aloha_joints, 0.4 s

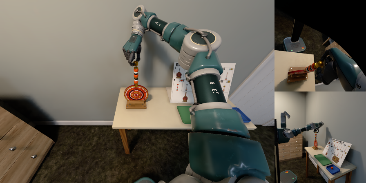R joints -64 146 70 47 -34 115 77, 563 -227 322, -2 -1 -100, -58 81 1, 11, tips 17 29 107, 17 64 108, 7 45 63, -10 42 56, -22 42 51. Torso joints 526. Base. Head -25 42. Camera 130 -39 554, 67 -31 -67, -42 -91 0
[-1.112, 2.551, 1.218, 0.815, -0.597, 2.001, 1.352, 0.11, 0.017, 0.029, 0.107, 0.017, 0.064, 0.108, 0.007, 0.045, 0.063, -0.010, 0.042, 0.056, -0.022, 0.042, 0.051, 0.526, 0.000, 0.000, 0.000, -0.437, 0.732]

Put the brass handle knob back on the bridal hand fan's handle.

[-1.118, 2.541, 1.212, 0.834, -0.598, 1.983, 1.348, 0.00, 0.017, 0.033, 0.105, 0.019, 0.057, 0.105, 0.007, 0.045, 0.063, -0.010, 0.043, 0.056, -0.021, 0.042, 0.051, 0.526, 0.000, 0.000, 0.000, -0.435, 0.733]
